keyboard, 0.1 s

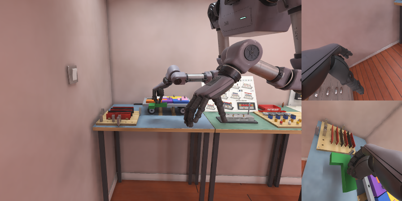R 49 294 1145, 0 100 0, -81 0 59, 4, tips 15 38 124, 21 59 125, 5 56 125, -12 43 56, -28 40 51. L 170 193 516, 3 100 -9, 99 -2 12, 96, tips 15 12 123, 26 -105 124, 5 -106 125, -16 -106 122, -40 -102 103. Base. Camera 415, 0 24 97, 100 0 0

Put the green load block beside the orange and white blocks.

R> r4 x4
